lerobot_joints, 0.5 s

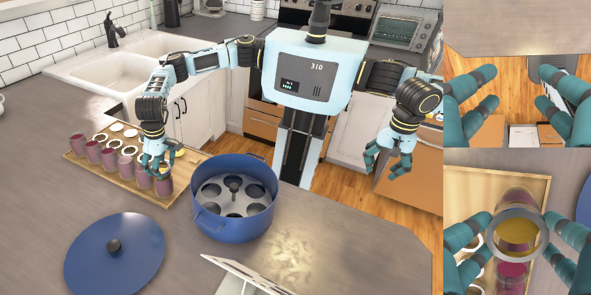R joints 79 50 -75 80 -98 95 -155, 546 -302 126, 0 0 -100, 100 8 0, 47, tips 19 -31 130, 19 32 131, -19 33 131, -19 -32 131. L joints 120 86 -103 135 -76 101 -43, 330 299 220, 0 0 -100, -5 -100 0, 38, tips 18 27 131, 19 -27 131, -19 -27 131, -19 27 131. Torso joints 785. Base. Camera 1036 180 754, -68 -36 -64, -48 88 1
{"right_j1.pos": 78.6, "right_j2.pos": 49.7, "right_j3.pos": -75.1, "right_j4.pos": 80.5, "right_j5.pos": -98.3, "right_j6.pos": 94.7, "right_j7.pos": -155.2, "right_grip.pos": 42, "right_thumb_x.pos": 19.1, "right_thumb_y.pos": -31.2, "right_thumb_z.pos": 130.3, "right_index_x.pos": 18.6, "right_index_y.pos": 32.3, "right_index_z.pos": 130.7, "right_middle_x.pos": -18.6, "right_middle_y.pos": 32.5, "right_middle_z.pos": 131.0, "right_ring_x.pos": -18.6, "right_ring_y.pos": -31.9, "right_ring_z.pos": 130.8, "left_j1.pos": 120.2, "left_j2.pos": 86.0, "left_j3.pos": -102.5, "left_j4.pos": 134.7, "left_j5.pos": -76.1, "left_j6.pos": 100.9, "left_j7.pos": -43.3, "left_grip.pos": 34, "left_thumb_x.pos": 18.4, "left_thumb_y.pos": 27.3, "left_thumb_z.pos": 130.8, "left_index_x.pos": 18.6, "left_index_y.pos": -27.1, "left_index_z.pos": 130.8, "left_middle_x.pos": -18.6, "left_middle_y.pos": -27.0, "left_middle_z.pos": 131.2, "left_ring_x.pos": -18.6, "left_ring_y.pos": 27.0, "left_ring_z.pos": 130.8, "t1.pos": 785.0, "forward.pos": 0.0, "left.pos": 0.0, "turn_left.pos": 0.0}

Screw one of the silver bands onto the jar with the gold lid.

{"right_j1.pos": 76.7, "right_j2.pos": 49.5, "right_j3.pos": -76.0, "right_j4.pos": 80.2, "right_j5.pos": -99.1, "right_j6.pos": 92.2, "right_j7.pos": -163.1, "right_grip.pos": 29, "right_thumb_x.pos": 18.6, "right_thumb_y.pos": -17.4, "right_thumb_z.pos": 127.1, "right_index_x.pos": 18.6, "right_index_y.pos": 9.2, "right_index_z.pos": 124.7, "right_middle_x.pos": -18.6, "right_middle_y.pos": 8.9, "right_middle_z.pos": 124.7, "right_ring_x.pos": -18.6, "right_ring_y.pos": -8.8, "right_ring_z.pos": 124.7, "left_j1.pos": 120.2, "left_j2.pos": 86.0, "left_j3.pos": -102.5, "left_j4.pos": 134.7, "left_j5.pos": -76.2, "left_j6.pos": 100.9, "left_j7.pos": -43.3, "left_grip.pos": 34, "left_thumb_x.pos": 18.4, "left_thumb_y.pos": 27.2, "left_thumb_z.pos": 130.7, "left_index_x.pos": 18.6, "left_index_y.pos": -27.6, "left_index_z.pos": 130.7, "left_middle_x.pos": -18.6, "left_middle_y.pos": -27.2, "left_middle_z.pos": 131.3, "left_ring_x.pos": -18.6, "left_ring_y.pos": 27.3, "left_ring_z.pos": 130.7, "t1.pos": 785.0, "forward.pos": -0.1, "left.pos": -0.1, "turn_left.pos": 0.0}
